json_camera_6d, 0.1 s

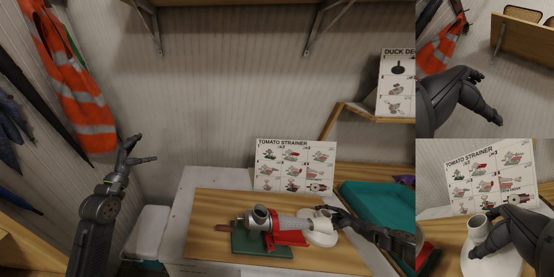R 483 332 580, -80 36 48, 25 -52 81, 73, tips 13 -4 105, 20 82 106, 5 82 105, -9 34 56, -17 33 50. L -211 30 475, 69 -40 61, 61 77 -18, 81, tips 13 10 103, 18 -89 104, 3 -90 105, -11 -90 102, -24 -88 86. Base. Camera 684, 0 -84 -54
{"right": {"position": [0.483, 0.332, 0.580], "rotation": [-0.541, -0.773, -0.331, 0.249, -0.523, 0.815], "gripper": 0.073, "thumb": [0.013, -0.004, 0.105], "index": [0.020, 0.082, 0.106], "middle": [0.005, 0.082, 0.105], "ring": [-0.009, 0.034, 0.056], "little": [-0.017, 0.033, 0.050]}, "left": {"position": [-0.211, 0.030, 0.475], "rotation": [0.400, -0.492, -0.773, 0.606, 0.775, -0.180], "gripper": 0.081, "thumb": [0.013, 0.010, 0.103], "index": [0.018, -0.089, 0.104], "middle": [0.003, -0.090, 0.105], "ring": [-0.011, -0.090, 0.102], "little": [-0.024, -0.088, 0.086]}, "base": [0.000, 0.000, 0.000]}

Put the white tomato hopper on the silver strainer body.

{"right": {"position": [0.484, 0.332, 0.581], "rotation": [-0.533, -0.778, -0.333, 0.249, -0.520, 0.817], "gripper": 0.071, "thumb": [0.013, -0.002, 0.105], "index": [0.020, 0.081, 0.106], "middle": [0.005, 0.079, 0.105], "ring": [-0.009, 0.033, 0.055], "little": [-0.018, 0.033, 0.050]}, "left": {"position": [-0.211, 0.030, 0.476], "rotation": [0.400, -0.493, -0.773, 0.607, 0.774, -0.180], "gripper": 0.081, "thumb": [0.013, 0.010, 0.103], "index": [0.018, -0.089, 0.104], "middle": [0.003, -0.090, 0.105], "ring": [-0.011, -0.090, 0.102], "little": [-0.024, -0.088, 0.086]}, "base": [0.000, 0.000, 0.000]}
